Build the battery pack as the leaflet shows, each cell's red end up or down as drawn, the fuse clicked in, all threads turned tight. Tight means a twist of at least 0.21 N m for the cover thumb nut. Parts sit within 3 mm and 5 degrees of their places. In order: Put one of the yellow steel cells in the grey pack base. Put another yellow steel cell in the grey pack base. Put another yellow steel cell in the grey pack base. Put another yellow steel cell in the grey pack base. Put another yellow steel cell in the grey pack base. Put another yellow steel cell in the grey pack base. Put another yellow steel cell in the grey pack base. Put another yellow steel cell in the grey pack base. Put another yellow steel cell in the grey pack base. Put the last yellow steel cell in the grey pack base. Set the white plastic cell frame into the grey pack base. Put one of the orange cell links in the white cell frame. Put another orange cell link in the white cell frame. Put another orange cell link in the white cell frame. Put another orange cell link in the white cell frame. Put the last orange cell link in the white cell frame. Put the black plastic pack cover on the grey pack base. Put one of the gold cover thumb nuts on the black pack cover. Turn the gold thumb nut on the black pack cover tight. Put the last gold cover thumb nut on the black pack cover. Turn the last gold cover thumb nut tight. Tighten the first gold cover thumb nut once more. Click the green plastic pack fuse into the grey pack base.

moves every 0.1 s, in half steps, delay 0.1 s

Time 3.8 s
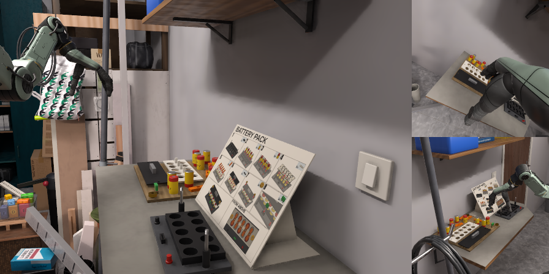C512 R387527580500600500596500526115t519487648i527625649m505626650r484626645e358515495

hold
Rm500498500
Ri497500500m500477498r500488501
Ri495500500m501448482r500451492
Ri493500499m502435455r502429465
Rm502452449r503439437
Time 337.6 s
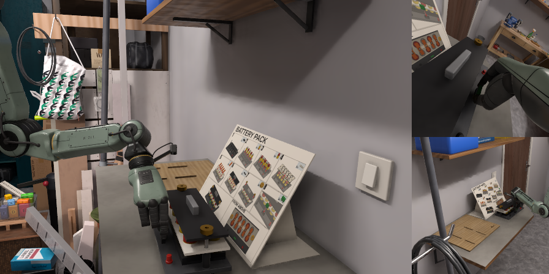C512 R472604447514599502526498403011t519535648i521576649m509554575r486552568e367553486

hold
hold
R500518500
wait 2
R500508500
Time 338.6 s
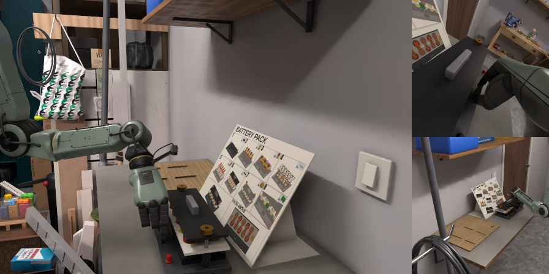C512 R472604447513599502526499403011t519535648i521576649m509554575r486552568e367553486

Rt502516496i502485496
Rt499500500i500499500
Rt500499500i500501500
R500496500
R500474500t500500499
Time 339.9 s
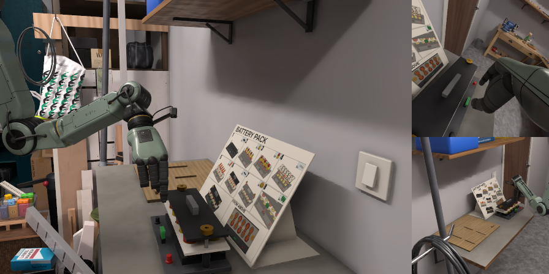C512 R472576447514599502526498403027t519524648i519588650m508552586r486548577e372552485

Rm500500502
Rr500500501
hold
hold
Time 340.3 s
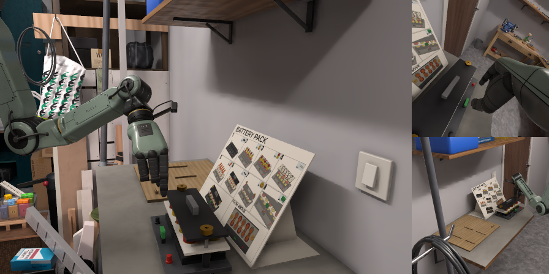C512 R472573447514599502526499403028t519524648i519589650m508552589r487549579e374551485

hold
hold
hold
hold
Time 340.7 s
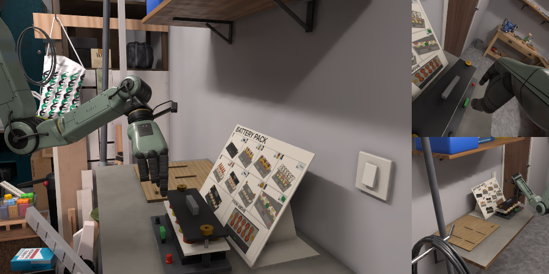C512 R472573447513599502526499403028t519524648i519589650m508552589r487549580e374551485

hold
hold
hold
hold
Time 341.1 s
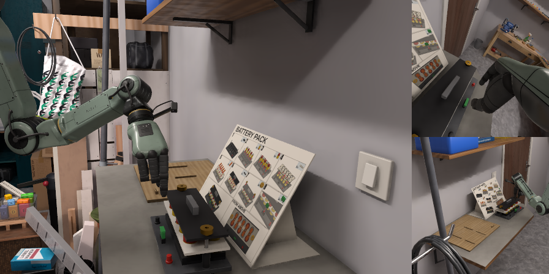C512 R472573447513599502526499403028t519524648i519589650m508552589r487549580e374551485

done
